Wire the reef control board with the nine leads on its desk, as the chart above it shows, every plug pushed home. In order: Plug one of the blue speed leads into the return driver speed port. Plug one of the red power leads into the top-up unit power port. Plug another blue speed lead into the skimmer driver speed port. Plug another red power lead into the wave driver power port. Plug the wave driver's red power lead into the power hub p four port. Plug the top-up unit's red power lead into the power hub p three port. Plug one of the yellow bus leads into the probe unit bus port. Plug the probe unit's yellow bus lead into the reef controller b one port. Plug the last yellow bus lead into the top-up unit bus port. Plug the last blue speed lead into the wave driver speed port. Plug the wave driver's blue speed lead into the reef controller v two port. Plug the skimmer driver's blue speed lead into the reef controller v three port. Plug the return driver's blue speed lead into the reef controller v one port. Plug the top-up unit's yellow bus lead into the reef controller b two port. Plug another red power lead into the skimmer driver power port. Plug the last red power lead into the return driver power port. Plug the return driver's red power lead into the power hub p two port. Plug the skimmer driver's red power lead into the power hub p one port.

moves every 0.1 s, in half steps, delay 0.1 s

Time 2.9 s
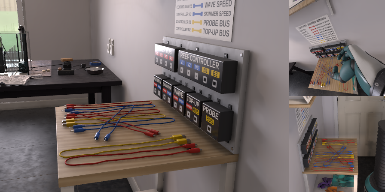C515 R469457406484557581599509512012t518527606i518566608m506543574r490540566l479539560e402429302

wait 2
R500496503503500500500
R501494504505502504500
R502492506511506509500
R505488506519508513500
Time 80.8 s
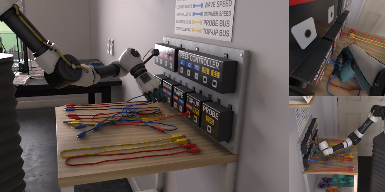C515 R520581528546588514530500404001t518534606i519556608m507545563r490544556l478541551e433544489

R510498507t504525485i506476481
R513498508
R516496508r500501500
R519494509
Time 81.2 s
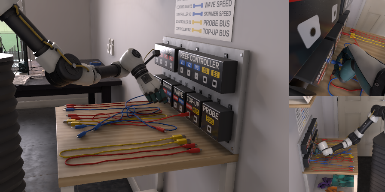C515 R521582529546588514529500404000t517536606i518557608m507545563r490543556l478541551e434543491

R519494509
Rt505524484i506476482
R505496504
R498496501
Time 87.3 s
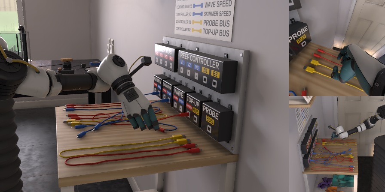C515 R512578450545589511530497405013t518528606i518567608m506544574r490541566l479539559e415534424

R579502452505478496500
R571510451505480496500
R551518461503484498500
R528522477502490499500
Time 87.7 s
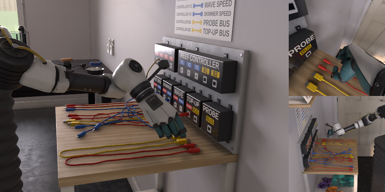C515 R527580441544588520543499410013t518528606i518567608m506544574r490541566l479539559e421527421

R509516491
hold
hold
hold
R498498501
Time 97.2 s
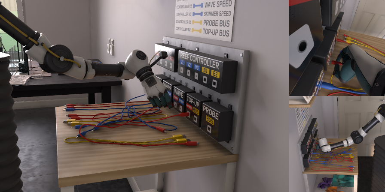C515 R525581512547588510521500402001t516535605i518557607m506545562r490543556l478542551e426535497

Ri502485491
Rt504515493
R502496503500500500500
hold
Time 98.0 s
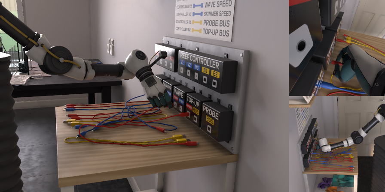C515 R525581512547588510521500402000t515535606i519557608m506545562r490543556l478542551e425536496

R485502493t503508496i501491495r500500499
R490500497t503506497i501492496
hold
Rt502507497
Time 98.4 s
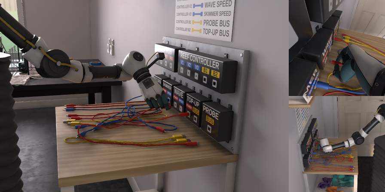C515 R523583511547588510521500402001t516535606i519557608m506545562r490543555l478542551e423538494

hold
hold
R501490502
R506484505
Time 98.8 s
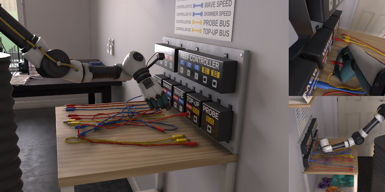C515 R523583511547588510521500402001t516535606i519557608m506545562r490543555l478542551e423538494

R510484507
R512490506
R508492504
R504490502
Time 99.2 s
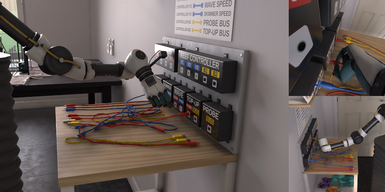C515 R525581512547588510521500402001t516535606i519557608m506545562r490543555l478542551e425536496

R501494502
R504496502t502509496i501490495
R504498502t502511495i501489494
Rt503512494i502488493
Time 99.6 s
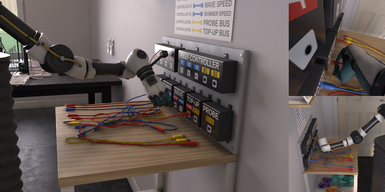C515 R526581513547588510521500402001t516535606i518557608m506545562r490543555l478542551e426535497

Rt503514493i503486491
Rt503515492i503485490
hold
hold
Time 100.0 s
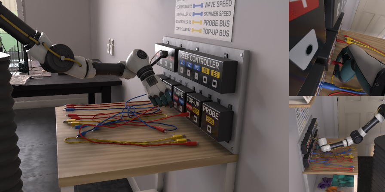C515 R526581513547588510521500402001t515535606i519557608m506545562r490543555l478542551e426534497

R504498502t504518490i503482488r500500501
R508498504t505524484i504477482m500500501
R512496506t506525483
R515496507i505476481
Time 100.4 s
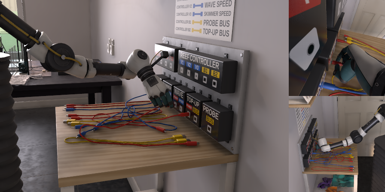C515 R527581513547588510520500402000t515535605i519557608m506545563r490543556l478542551e427534498

R518496507
R520494507
hold
hold
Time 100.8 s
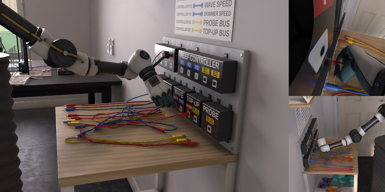C515 R528581513547588510520500402000t514536605i519557608m506545563r490543556l478542551e429531500

R504496502
R497498500
R497498500
R497498500
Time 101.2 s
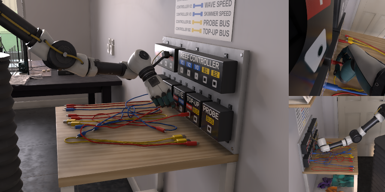C515 R528581513548587510521500402000t514536605i519557608m506545563r490543556l478542551e428532499

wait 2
Rt505519488i504481487
Rt501507497i501493497
Rt500499500i500501500
Rt500497500i500503500
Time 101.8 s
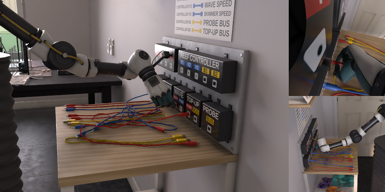C515 R528581513547588510521500402001t514535606i519557608m506545563r490543556l478542551e428532499

Rt500495500i499505500
Rt502490501i499510500m500499505r500499502l500499504
Rm500498507r500498506l500499503
Rt502497501i499504500m500499507r500499505l501498505
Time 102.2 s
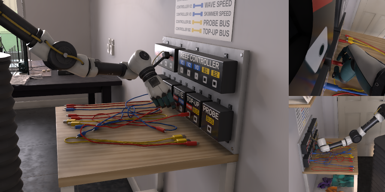C515 R528582513547588510521500402013t515527606i518565608m506544566r490542558l478541553e428532499

R494492499t501501500m500500505l500500503
R485476496i500499500m500500504r500500502l500500503
R473458490r500500502
R455450476t501501500r500500502l501500502
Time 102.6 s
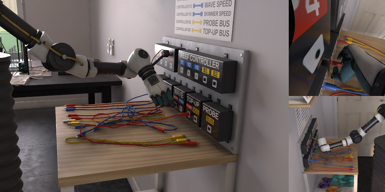C515 R527580513547588510521500402014t517526607i517567608m506543573r490541562l478540557e427533498

R444452464r500500502
R452474438499498498500
R474498413499496498500r500499501l500499501
R492518394499494498500r500499501
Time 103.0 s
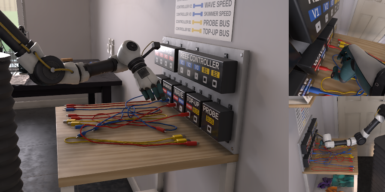C515 R518572503548587510522500402013t517527607i517567608m506543574r490541565l479540559e420543487

R501522390499492498500
R503520392497492500500
R503514389497492500500
R510506391500490500500
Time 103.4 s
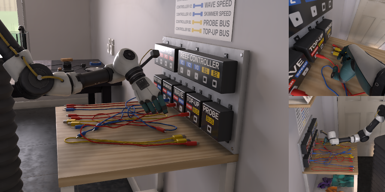C515 R518577481548587512527498404013t518527607i517567608m506543574r490540566l478539559e418547465

R523500392500490500500
R536500397500490500500
R547506401501490502500
R541516423501490502500
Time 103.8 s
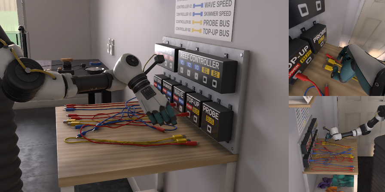C515 R524579460547587516534499406013t518527607i517567608m506543574r490540566l478539559e420541442

R527524448501494502500
R511520477
R502508493
R498498501
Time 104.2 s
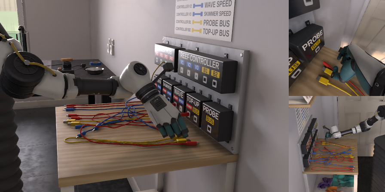C515 R529583451545587518537500407013t518527607i517567608m506543574r490540566l478539559e422536436

hold
hold
R511504502510508503500
R522512503519514506500
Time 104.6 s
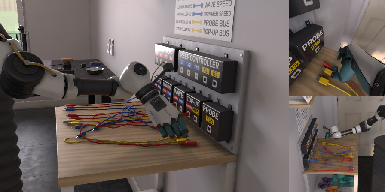C515 R529583450545587518537500407013t518527607i517567608m506543574r490540566l478539559e422536436

R529516506526518508500
R526518506524518510500
R524522505516512505500
R518528507
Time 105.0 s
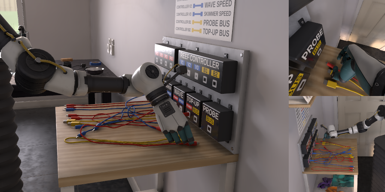C515 R535587452543586527525518405013t518527607i517567608m506543574r490540566l478539559e427535443

R509526506
R502516503
R497508500
R496508498500502500500
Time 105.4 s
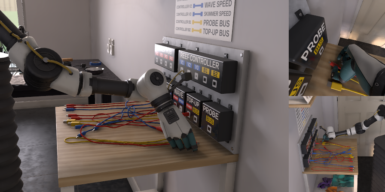C515 R538592452543586528524519405012t518528606i517567608m506543574r490540566l478539559e430535450

R495506486498510501500
R493504473497518500500t498499501
R488506464487522499500t497499501
R487506462478522497500t497500500
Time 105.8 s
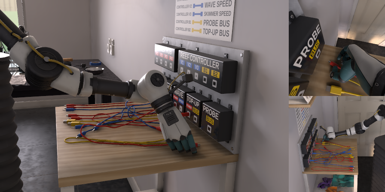C515 R537593449545586524517518403013t519527607i518566608m506543574r490540566l478539559e431535452

R488506474473516497500
R488508484473510497500t497501500
R493508500482502499500
R498502507492498499500t499500500
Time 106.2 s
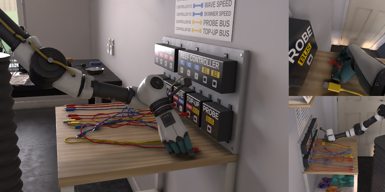C515 R536594443548587505508502400012t517527606i518566607m506543574r490540566l478539559e432536457

R498502507
Rt500499501
Rt500498501
Ri499500500
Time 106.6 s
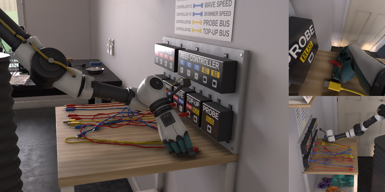C515 R536594444549587504509500400011t517529605i518567608m506543574r490540566l478539559e432536458

hold
R497502502i500499500
Rt501503501i501495500
hold
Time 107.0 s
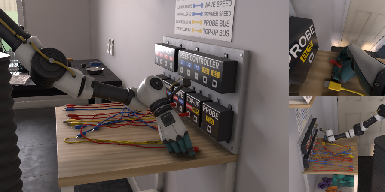C515 R536594444549587504509500400011t517528605i517566607m506543574r490540566l478539559e432536458

Ri500495500
Rt500502501i500495501
hold
Rt499497500i500495500
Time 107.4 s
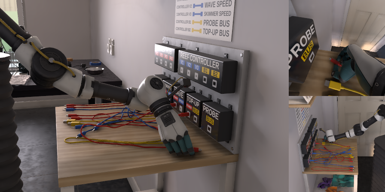C515 R536594444549587504509500400005t518531606i518561608m506543574r490540566l478539559e432536459

Ri501495500
Ri501495500
Ri500500501
Rt500506498i500496497m500500499r500500499l501500499
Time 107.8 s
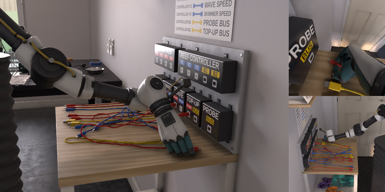C515 R536594444549587504509500400005t518529606i519555608m506543574r490540566l478539559e432536459

Rt501512496i502491494m500500497r500500497l501500497
Rt502515494i503488492
R497492500t501514494i502486492m500500497r500500497l501500497
R496482498t501514494m500500497r500500497
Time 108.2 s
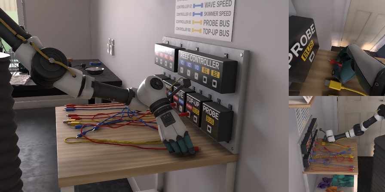C515 R536594444549587504509500400001t518533605i520556607m506543571r490540563l479539557e432536459

R494470499m500500497l501501498
R492458499t501509496i502489494m500500497r500500497l500500498
R488450497t501505497i501493496m500500497l500500498
R484442495m500500497r500501497l500500498
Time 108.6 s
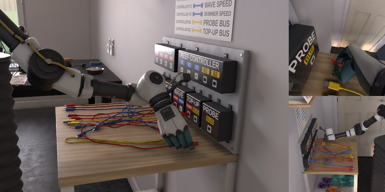C515 R536590444548587504509500400000t517534606i519556608m506543568r490540560l479540554e430536455

R486454498i501492496m500500497l500501498
R492472499i501491495m500501498
Rt501507496i502490494r500501499l500501499
Rt501505497i502492495m500501499l500501499
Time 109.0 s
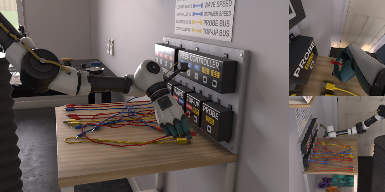C515 R534582443549587504509500400001t517534606i519556608m506544564r490541557l479540552e429536448

Rm500501499r499501499
Rr499501499
R488490511499500498500r500501499
R472482530498500497500
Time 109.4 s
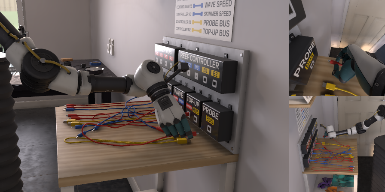C515 R534582443548587504509500400001t517534606i520556608m506545563r490542556l478541551e429536448

R455470553495500494500
R440458571495502489500i501491495
R439448582496502488500t501507496i501490494
R445440587499500488500t501509495i501489493
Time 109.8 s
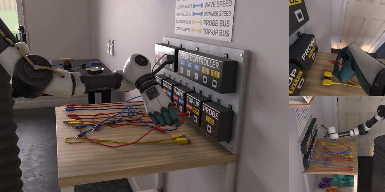C515 R525575454553585501508496400001t517534606i519556608m506545563r490543556l478541551e424540447

R454438590500498490500t501510494i502487492
R460438594501498492500t502512493i503486491
R465440595501496494500t502513493i503485490
R468440598502494496500
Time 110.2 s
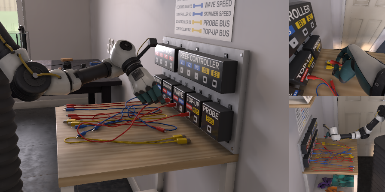C515 R516563473559581502509496400001t517534606i519556608m506545563r490543556l478541551e419545455

R470444598503494500500
R474444600502492506500t502511493i503486491
R480444601501492509500t501509495i502488493
R485446602501490509500t501505497i502492495r499501499l500501500
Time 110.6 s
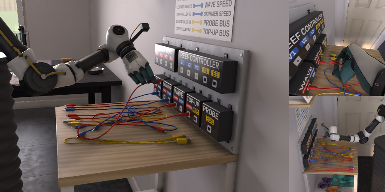C515 R511552493557582506514497401001t517534606i519556608m506545563r490543556l478541551e418547473

R490446601501490512500t500504497i500492495r499501500
R494442601501488512500
R505456595500490510500
R523484585500490507500
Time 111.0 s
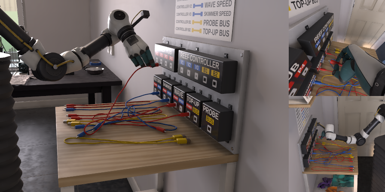C515 R509543511551586509520499402001t517534606i519556608m506545563r490543556l478542551e420541494

R533514562501492504500
R535528534t501505497i502491495
R524528512t501507496i502490494
Rt501508495i502488493
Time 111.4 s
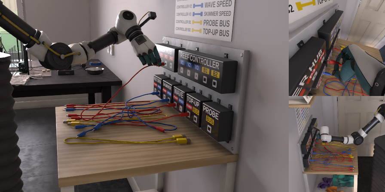C515 R516545525547588511525499403001t517534606i519556608m506545563r489543556l478542551e423533504

Rt501507496i502489494
R496496501t501504497i501492495
hold
hold
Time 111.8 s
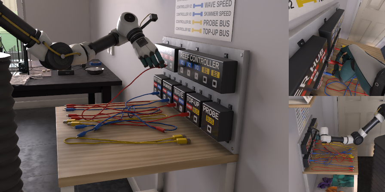C515 R516547525547587512525500403001t517534606i520556609m506545563r489543556l478542551e423533504

hold
R504498499
R510500500
R515498504
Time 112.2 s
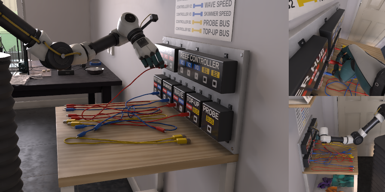C515 R517547525547587512525500403001t518534606i520556608m506545563r489543556l478542551e423533504

R514496505
R511492505
R505490504
R504488502500500500500t501505497i501491495
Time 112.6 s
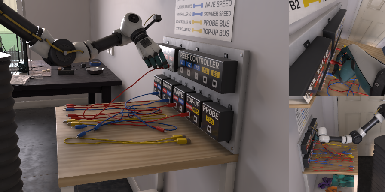C515 R520547526547587512525500403001t517534606i520556608m506545563r489543556l478542551e425530505

R504490502t501507497i501490494
Rt501508496i501488493
Rt501510494i501487491
Rt502511493i502485490
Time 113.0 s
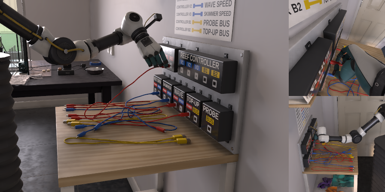C515 R521546526547588512525500403001t517534606i519556608m506545563r489543556l478542551e426529506

R501494502t503513492i503484489
Rt503513493
R502494503t504519488i505479484
R505492504t504522485i506477481
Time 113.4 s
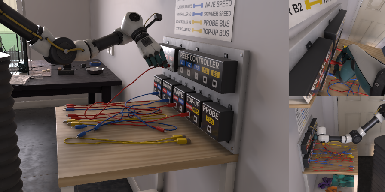C515 R521546526547588512525500403001t516534606i519556608m506545563r489543556l478542551e426529506

R509492506t504524484i506475480
R513492508
R516494508t505524484
R519494509
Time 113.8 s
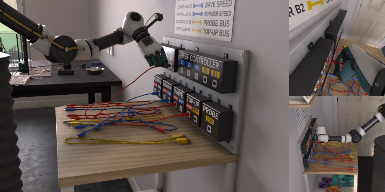C515 R522546527546588511524500403000t515536605i518557609m506545563r489543556l478542551e427528507

R519494509
hold
R508496504
R500496500
